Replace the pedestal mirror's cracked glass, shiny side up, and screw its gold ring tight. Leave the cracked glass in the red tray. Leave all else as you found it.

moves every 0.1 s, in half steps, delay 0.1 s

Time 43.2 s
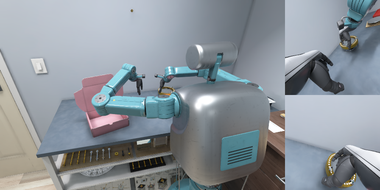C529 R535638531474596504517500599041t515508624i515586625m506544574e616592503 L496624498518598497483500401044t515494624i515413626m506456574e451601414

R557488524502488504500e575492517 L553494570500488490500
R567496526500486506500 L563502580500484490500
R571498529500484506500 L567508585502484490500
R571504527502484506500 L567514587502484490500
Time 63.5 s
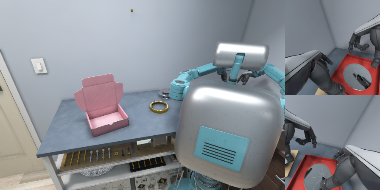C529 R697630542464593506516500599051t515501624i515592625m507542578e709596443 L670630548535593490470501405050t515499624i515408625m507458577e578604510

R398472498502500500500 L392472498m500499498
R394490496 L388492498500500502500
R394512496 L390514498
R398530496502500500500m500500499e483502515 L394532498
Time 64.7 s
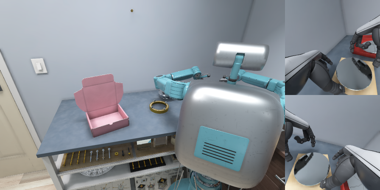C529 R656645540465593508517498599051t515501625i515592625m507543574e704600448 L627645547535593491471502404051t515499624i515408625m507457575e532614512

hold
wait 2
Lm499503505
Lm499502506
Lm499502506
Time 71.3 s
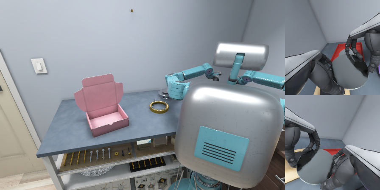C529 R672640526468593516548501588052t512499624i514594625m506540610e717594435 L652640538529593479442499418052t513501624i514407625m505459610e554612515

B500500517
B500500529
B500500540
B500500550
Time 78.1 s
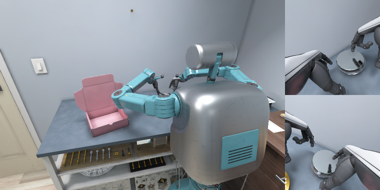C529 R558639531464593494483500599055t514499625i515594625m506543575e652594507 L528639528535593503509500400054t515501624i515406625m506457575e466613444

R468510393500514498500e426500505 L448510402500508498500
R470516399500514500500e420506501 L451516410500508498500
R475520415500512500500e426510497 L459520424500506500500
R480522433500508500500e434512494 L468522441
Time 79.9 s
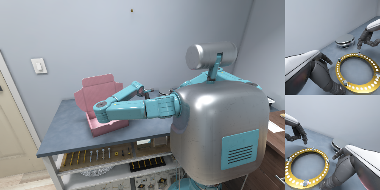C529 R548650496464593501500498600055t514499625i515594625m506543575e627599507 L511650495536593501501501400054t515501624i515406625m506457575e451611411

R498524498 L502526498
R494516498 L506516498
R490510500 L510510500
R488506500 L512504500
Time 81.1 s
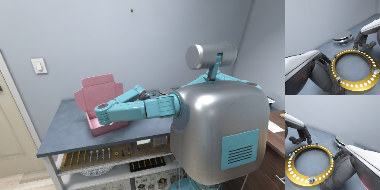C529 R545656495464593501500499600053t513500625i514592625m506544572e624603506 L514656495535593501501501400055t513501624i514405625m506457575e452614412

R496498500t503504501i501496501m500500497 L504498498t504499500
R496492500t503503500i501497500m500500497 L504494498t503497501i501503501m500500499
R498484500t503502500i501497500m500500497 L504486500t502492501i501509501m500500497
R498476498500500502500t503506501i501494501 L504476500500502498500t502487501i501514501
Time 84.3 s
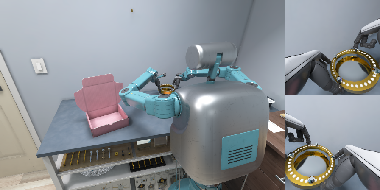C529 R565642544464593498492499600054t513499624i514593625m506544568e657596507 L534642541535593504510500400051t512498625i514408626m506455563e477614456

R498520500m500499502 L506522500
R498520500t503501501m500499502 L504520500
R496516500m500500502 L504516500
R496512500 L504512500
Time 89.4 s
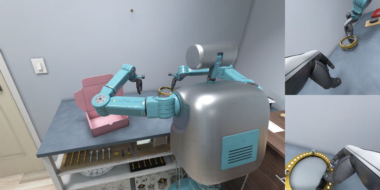C529 R563642545474596505518500598022t515522624i515573626m506543575e642593508 L495625496517598497482500402022t515479624i515428625m506457575e451602413

R501500406e498490500
R473502409i500499499e464494501
R445500420498500498500i500498499e434498502
R426502437e416500499
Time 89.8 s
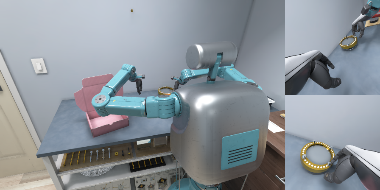C529 R562642526474596505518500598022t515521624i515573626m506543575e644591508 L495625496517598497482500402022t515479624i515428625m506457575e451602413

R411500465e406502493
R406500491e405502484
R409500521e419504483
R418502547i500498500e431504481
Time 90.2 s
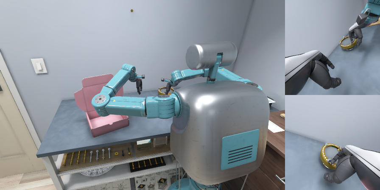C529 R543642520475597504519500598021t515521624i515572625m506543575e625592507 L495625496517599497482500402022t515479624i515428625m506457575e451602413

R437502572i499499500 L508500508500500498500
R461498587 L515500515500500496500
R490498596 L529502527498500494500
R518500597i500501500 L541502538498500492500
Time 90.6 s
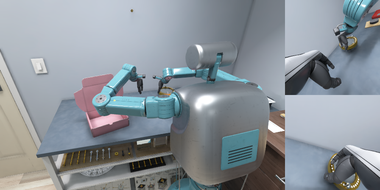C529 R532642535475597504518501598021t515521624i515571625m506543575e613593503 L497625498519598497482500402022t515479624i515428625m506457575e451602415

R547502586e538500513 L554502550498500490500
R570500569e559496520 L564504558498500488500
R584498545i500502501e581496521 L572504567497500486500
R593500519e595498520 L575506571497500486500
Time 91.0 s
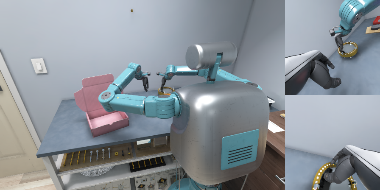C529 R542642551475597504518500598021t515521624i515571625m506543575e619594505 L509626509526596495482500402022t515479624i515428625m506457575e455605428

R593502487e600496514 L577508573499500486500
R587502461i500501500 L577510573499500484500
R566500434 L577512571499500484500
R545500420 L577518571499500486500e558508564
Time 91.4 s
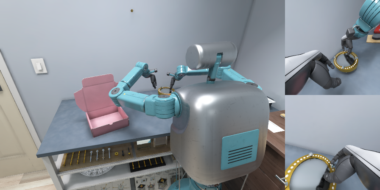C529 R561643547474596505518500598022t515521624i515573626m506543575e639593508 L526627525537592492481499402022t515479624i515428625m506457575e465608445

R519500419 L576522569499498486500
R499500430i500499499e496492500 L570526567499498486500
R486502445 L558534554498500488500
R483502461i500498499 L543540540498500492500
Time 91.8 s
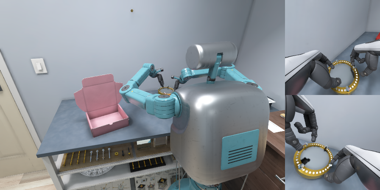C529 R565643533474596505518500598022t515521624i515574626m506543575e646592508 L540631537545589490481499402022t515479624i515428625m506457575e478610458

R485500473 L523544523500498494500
R487500481 L508546508
R492500490 L500546502
Ri500498500 L498544500
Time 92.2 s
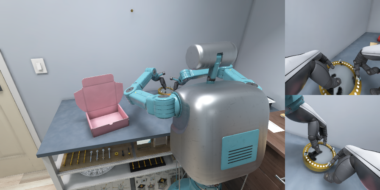C529 R561643527474597505518500598022t515521624i515573625m506543575e642592508 L546641543549586490482499402022t515479624i515428625m506457575e484615461

L500536500
L500528500
L500526498
Ri500498501 Li499499500
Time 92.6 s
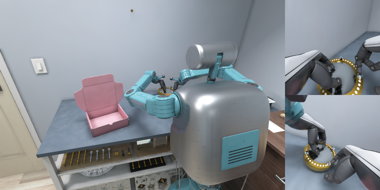C529 R561643526474597505518500598021t515521624i515573625m506543575e642592508 L546645543550586491482500402021t517479624i516429625m506457575e485618460

Ri499498501 Lt497499500
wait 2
Lt498495500i500504500m500500499
Lt498490498i500509498m500500497
R498502504i501499499 Lt499487498i501512498
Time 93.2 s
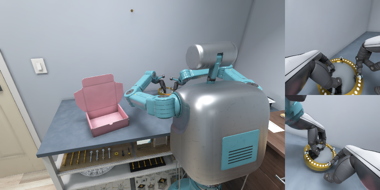C529 R561643526475597505518500598021t515521624i514572626m506543575e642592508 L546645543550586491482500402021t517479624i516428625m506456574e485618460

Lt498490498i500510498m500500497
Lt498497500i500502500m500500497
R500500502 Lt497503501i499497501m500500497
Lt497505501i499495501m500500497
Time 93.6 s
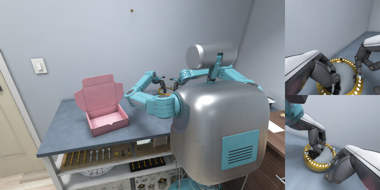C529 R561643527475597505518500598021t515521624i515571625m506543575e641592508 L546646543550586491482501402006t519468622i517438623m506456570e485618460

Lt497507502i499494502m500500497
R498500500i500501500 Lt497508502i499493502m500500499
R494502496 Li499492502m500500501
R492502494 Lt496508502m500500503
R492502492
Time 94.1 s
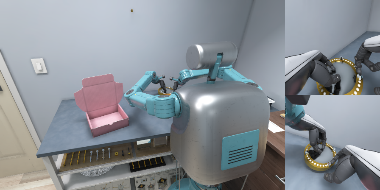C529 R561643526474597505518500598021t515521624i515572625m506543575e641592508 L546646543550586491482500402007t519469623i517438623m506456568e485618460

R492502494 Lt496508501i498492502m500500503
R490502494 L498522498
R490502494
R490502494 Lm500500501
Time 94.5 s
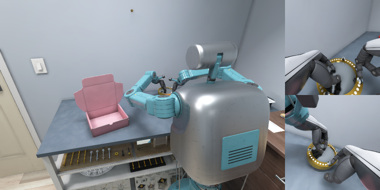C529 R559643524474597505518500598022t515521624i515573625m506543575e639593508 L546645543550586491482500402010t519472623i517436624m506457571e485618460

R490502496
R490502496i500498500 Lm500500501
R490502496i499498500
R490502496
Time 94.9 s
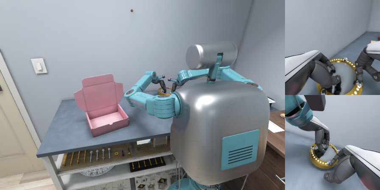C529 R557643523474597505518500598022t515521624i515573625m506543575e637593508 L546645543550586491482501402011t519472623i516436624m506457572e485618460

R488502496
R488502496
R488502496i501496500
R486502495
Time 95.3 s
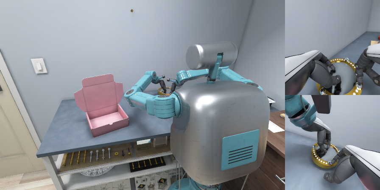C529 R556643522475597505519500598023t515521624i514575626m506543575e635593508 L546645543550586491482501402011t518473623i516436624m506457572e485618460

R484502497
R484502497i502494499
R498502502500500500500i502493499 L498502502500500500500
R502502502i503493499
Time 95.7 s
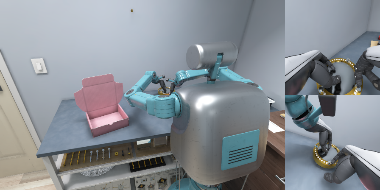C529 R554643521475597505519500598023t515521624i514575626m506543575e633593508 L546645543550586491482500402011t518473623i516435624m506457572e485618460

Ri503493499
hold
hold
hold
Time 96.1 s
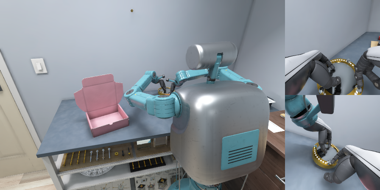C529 R555643521475597505520500598021t515521624i516572625m506543575e633593508 L546645544550586492482501402017t517476624i515430625m506457572e484618460

R498500498t500499500i501496499
R502494500500496502500t500493500i501502500 L500500500t499504501i500496500m500500501
R504484502t500488500i500510500 L500492500t499511501i500489501
R504462502t500486500i500515500 L500470500t499518501i500482501m500500502
R508448502500502500500i499513500 L498446498t499518500i500483500
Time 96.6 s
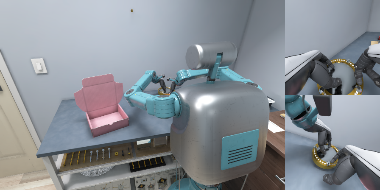C529 R555641522474597505518500598032t515514624i516577625m506543575e635593508 L546644543550586491482500402027t516482625i515424626m506457573e485618461

R532450507500508500500 L494434492500496500500
R560462514500514500500e550480500 L489432484500494502500
R585476519502520500500e568486499 L485446477500490504500
R601486522502524502500e580490493 L481462475500488504500
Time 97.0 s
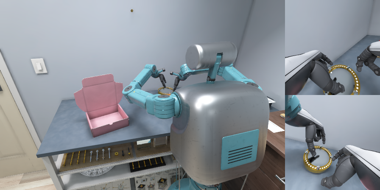C529 R561632523474596506523500597044t515506624i516587625m506543575e640588508 L545632542550586493484501401048t515497625i515410626m506457574e482612461

R607492526502526502500 L479476473498488504500
R607494526502528500500 L481480473500490504500
R607498524502528500500 L481486471500490504500
R607498524502526500500e585504475 L479488473500488504500
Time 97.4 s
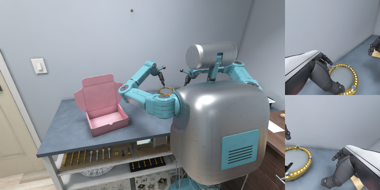C529 R586629529475596514543498590044t515506624i516587625m506543575e658587506 L540625536547588497494500400049t515498624i515409626m506457574e477609457

R607498524502526502500e581502469 L481488473498488504500
R607498526502526502500e579504463 L481490473498488504500
R607500526502526500500e578504459 L481492471500488504500
R607502524502526500500 L481494471500488504500
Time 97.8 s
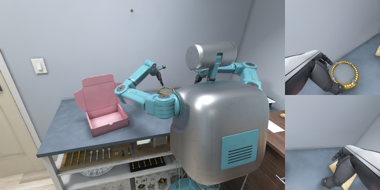C529 R609628535476595520559498581044t515506624i516587625m506543575e676588499 L536623530545589501503500400049t515498624i515409626m506457574e472607453

R607504524502528500500 L481496473500490504500
R607504526502528502500 L481496473500490504500
R607504524502526502500 L481496471500488504500
R605504524502526500500 L481498473498488504500e481488479
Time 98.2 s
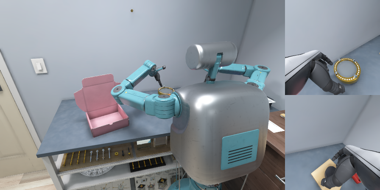C529 R632629540479594526574498567044t515506624i516587625m506543575e690591490 L532622524542590505511501401049t515498624i515409626m506457574e468606449

R605506526502526500500 L481498473498488504500
R607508526502526500500 L481500473500488504500
R607508524504526502500 L481502473500488504500
R605508524504526502500 L481504473500488504500
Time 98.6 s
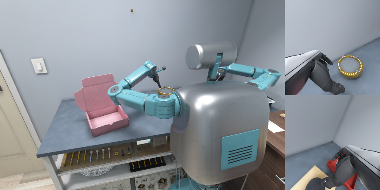C529 R654630546484594530585498552044t515506624i516587625m506543575e700593479 L528621519539592509520501402049t515498624i515409626m506457574e464605444

R605512524502526502500 L481504471498488504500
R605514524502526500500 L481506473498488504500
R601518524504526500500 L481508475500490504500
R593520521504524500500 L483510475500490504500
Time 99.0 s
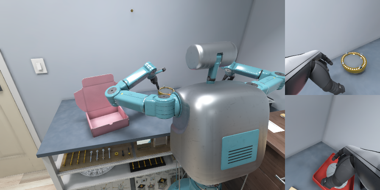C529 R674632550488593534593499538044t515506624i516587625m506543575e706595471 L524622514536593511528501404049t515498624i515409626m506457574e461604440

R577522519502520500500 L485512479500492504500
R560524514502516500500 L491514486500494502500
R538524509502510500500 L494514492
R520522505 L496512494498498500500
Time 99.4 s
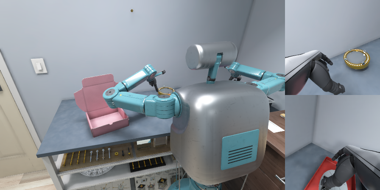C529 R692638555493593537597499522044t515506624i516587625m506543575e708596468 L521625509533593514534502406049t515498624i515409626m506457574e459605436

R508512502
hold
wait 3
R500502500
hold
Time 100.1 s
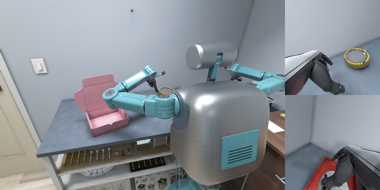C529 R694640555493593537598498522044t515506624i516587625m506543575e708597468 L521626509533593513535501406049t515498624i515409626m506457574e458605435

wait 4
R500498498
hold
hold
hold
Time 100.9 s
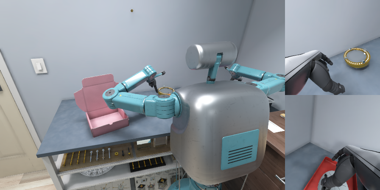C529 R694640555493593537598498522044t515506624i516587625m506543575e708597467 L521626509533593513534501406049t515498624i515409626m506457574e458605435

R500510504
R498524508
R497540514
R495550520
R495556516
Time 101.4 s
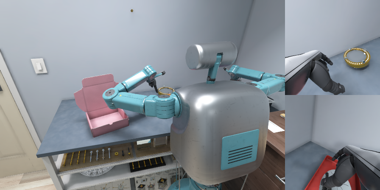C529 R693644557493593537598499522044t515506624i516587625m506543575e707598469 L521626509533593513534501406049t515498624i515409626m506457574e458605435

R498552510
R497534514
R497516520
R497506528
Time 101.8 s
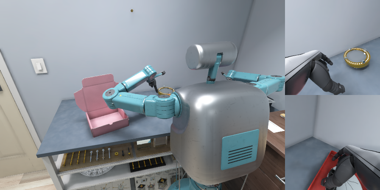C529 R693654560493593537598498522044t515506624i516587625m506543575e705600472 L521626509533593513534501406049t515498624i515409626m506457574e458605435

R499500534
R500500544
R502500554
R504500560
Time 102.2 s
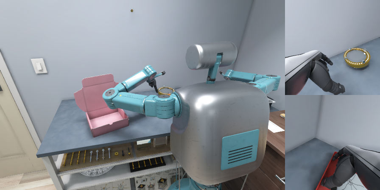C529 R692655566493593537598499522044t515506624i515587625m506543575e701601478 L521626509533593513534501406049t515498624i515409626m506457574e458605435

R504498562
R504498562e458500542
R504500560e454498544
R504498548
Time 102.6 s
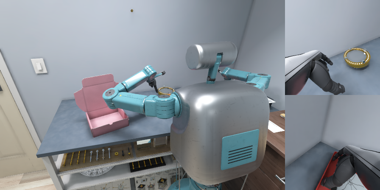C529 R693655580493593537598499522044t515506624i515587625m506543575e693602487 L521626509533593513535501406049t515498624i515409626m506457574e459605435

R503496532
R504486512
R502476494
R503458486
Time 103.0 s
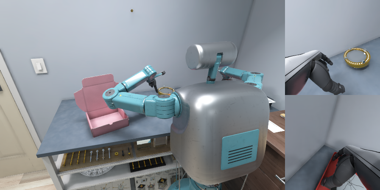C529 R694654587493593537598499522044t515506624i515587625m506543575e687602492 L521626509533593513534501406049t515498624i515409626m506457574e459605435

R501444484
R489430476498496500500
R473422463496488500500
R456430442494480500500
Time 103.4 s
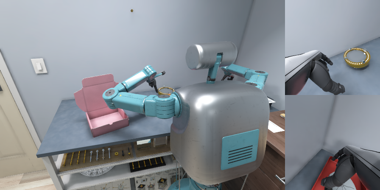C529 R693643583493593537597498523044t515506624i515587625m506543575e691598489 L521626509533593513534501406049t515498624i515409626m506457574e459605435

R443448426492474498500
R437466420490470498500
R437478422490470500500
R445486430490474500500
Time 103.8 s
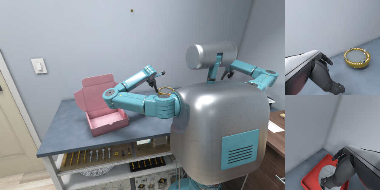C529 R682631569488594531592498539044t515506624i515587625m506543575e700595480 L521626509533593513534501406049t515498624i515409626m506457574e458605435

R454492442492478500500
R468498459494484500500
R479500473496490500500
R488502488
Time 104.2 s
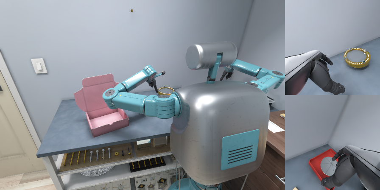C529 R673629557485596525585500553044t515506624i515587625m506543575e704595474 L521626509533593513534501406049t515498624i515409626m506457574e458605435

R496502496
hold
hold
B499501500
B494506500
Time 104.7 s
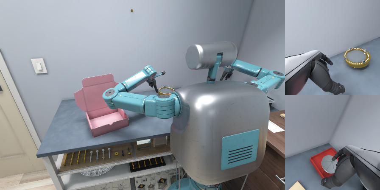C529 R671629555484596524584500555044t515506624i515587625m506543575e704595474 L521626509533593513534501406049t515498624i515409626m506457574e459605435

B484514500
B472524500
R498494494500500500500 B463532500
R498496496 B458537500
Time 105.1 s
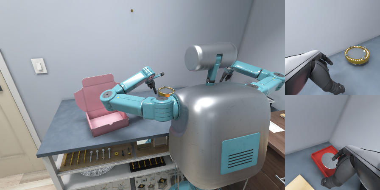C529 R668629548484596523584500555044t515506624i515587625m506543575e700595466 L517626501533594513534501406049t515498624i515409626m506457574e455605428

B458537500
B462534500
B469528500
B478519500
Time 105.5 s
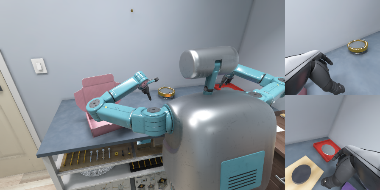C529 R657629525484596523584500555044t515506624i515587625m506543575e690595445 L506626479533593514534501406049t515498624i515409626m506457574e444605406

B490508500
hold
hold
hold
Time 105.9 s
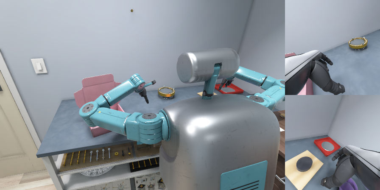C529 R654629518484596524584500555044t515506624i515587625m506543575e687595437 L503626472533593514535502406049t515498624i515409626m506457574e441605399

hold
hold
hold
L488500498
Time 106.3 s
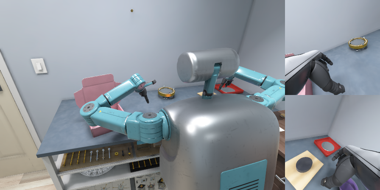C529 R654629519484596523584501555044t515506624i515587625m506543575e687595438 L503626473533593513534501406049t515498624i515409626m506457574e441605399

L476500493500498502500
L456500490498496504500
L438502486496494506500
L419504481496492506500
